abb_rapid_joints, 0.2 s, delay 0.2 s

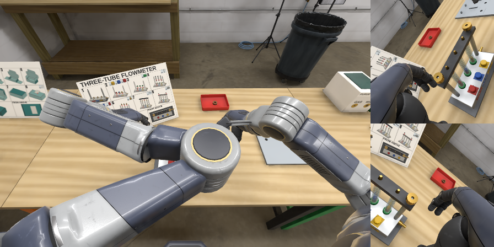R joints 52 62 -72 124 45 -93 49, 441 -146 258, 0 7 -100, 99 12 1, 60, tips 15 9 125, 23 84 125, 6 84 125, -10 41 63, -22 40 58. L joints -52 88 88 118 -52 -102 -94, 436 154 259, -3 -6 -100, -82 57 -1, 60, tips 15 -9 124, 24 -84 126, 6 -84 125, -10 -40 65, -21 -39 59. Torso joints 640. Base. Head 0 49. Camera 112 -2 699, 66 0 -75, 0 -100 0
T_ROB_R: MoveAbsJ [52.0,61.6,-72.2,123.7,45.3,-92.5,48.8], vmax, fine, tool0;
T_ROB_R: g_MoveTo 60.3;
T_ROB_R: Set_thumb [14.6,8.7,124.7];
T_ROB_R: Set_index [23.4,83.8,125.3];
T_ROB_R: Set_middle [6.3,84.1,125.3];
T_ROB_R: Set_ring [-9.8,40.9,63.3];
T_ROB_R: Set_little [-21.9,39.8,57.9];
T_ROB_L: MoveAbsJ [-51.6,88.2,87.8,117.6,-52.4,-101.6,-94.5], vmax, fine, tool0;
T_ROB_L: g_MoveTo 60.2;
T_ROB_L: Set_thumb [15.2,-8.9,124.4];
T_ROB_L: Set_index [24.3,-84.0,125.7];
T_ROB_L: Set_middle [5.8,-84.3,125.1];
T_ROB_L: Set_ring [-9.6,-40.3,64.6];
T_ROB_L: Set_little [-21.5,-38.7,58.8];
Set_torso [640.0];
Set_base [0.0,0.0,0.0];
Set_head [-0.1,48.6];

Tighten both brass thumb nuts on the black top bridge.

T_ROB_R: MoveAbsJ [71.6,59.9,-68.4,131.2,63.0,-90.1,26.6], vmax, fine, tool0;
T_ROB_R: Set_thumb [14.2,8.9,124.6];
T_ROB_R: Set_index [23.4,84.0,125.3];
T_ROB_R: Set_middle [5.8,83.8,124.9];
T_ROB_R: Set_ring [-9.7,40.8,66.5];
T_ROB_R: Set_little [-21.7,39.7,58.2];
T_ROB_L: MoveAbsJ [-50.1,94.0,87.0,131.5,-58.6,-99.7,-97.2], vmax, fine, tool0;
T_ROB_L: g_MoveTo 60.4;
T_ROB_L: Set_thumb [15.0,-9.1,124.4];
T_ROB_L: Set_index [24.3,-84.2,125.7];
T_ROB_L: Set_middle [5.9,-84.5,125.1];
T_ROB_L: Set_ring [-9.6,-40.2,65.4];
T_ROB_L: Set_little [-21.4,-38.9,58.6];
